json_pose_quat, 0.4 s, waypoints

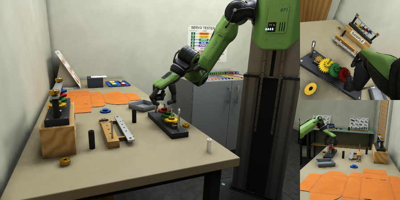R 466 -346 76, -3 -6 -100, 77 -64 1, 19, tips 17 23 106, 17 70 108, 6 44 74, -10 40 66. Base. Camera 1215 44 312, -83 -50 -24, -52 86 0
{"arm": {"position": [0.466, -0.346, 0.076], "rotation": [0.019, 0.904, 0.426, -0.025], "gripper": 0.019, "thumb": [0.017, 0.023, 0.106], "index": [0.017, 0.070, 0.108], "middle": [0.006, 0.044, 0.074], "ring": [-0.010, 0.040, 0.066]}, "base": [0.000, 0.000, 0.000]}

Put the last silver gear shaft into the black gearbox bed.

{"arm": {"position": [0.533, -0.358, 0.115], "rotation": [0.021, 0.902, 0.431, -0.015]}}
